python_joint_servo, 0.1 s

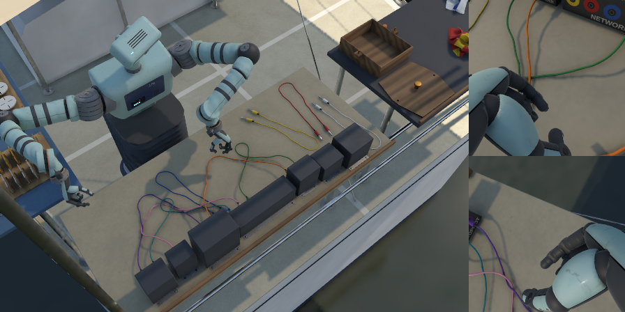R joints 120 131 -98 123 -98 72 -77, 438 -423 219, 56 66 -50, 18 -68 -71, 18, tips 13 18 105, 13 61 105, 5 37 62. L joints 114 61 -94 119 -126 88 -45, 510 102 111, 17 -53 -83, -39 -81 43, 15, tips 14 -19 91, 14 -56 91, 5 -37 62. Torso joints 170. Base. Camera 1367 -400 1628, -45 30 -84, 60 80 -3
right.servo_j([2.087, 2.281, -1.715, 2.154, -1.708, 1.259, -1.348])
right.gripper.move(0.018)
right.move_thumb(0.013, 0.018, 0.105)
right.move_index(0.013, 0.061, 0.105)
right.move_middle(0.005, 0.037, 0.062)
left.servo_j([1.985, 1.065, -1.633, 2.075, -2.201, 1.538, -0.792])
left.gripper.move(0.015)
left.move_thumb(0.014, -0.019, 0.091)
left.move_index(0.014, -0.056, 0.091)
left.move_middle(0.005, -0.037, 0.062)
torso.move(0.170)
base.move(0.000, 0.000, 0.000)

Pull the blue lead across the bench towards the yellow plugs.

right.servo_j([2.088, 2.281, -1.716, 2.154, -1.707, 1.259, -1.349])
right.move_middle(0.005, 0.037, 0.063)
left.servo_j([2.041, 0.940, -1.645, 2.083, -2.205, 1.591, -0.828])
left.gripper.move(0.011)
left.move_thumb(0.014, -0.022, 0.090)
left.move_index(0.014, -0.055, 0.091)
left.move_middle(0.006, -0.037, 0.062)
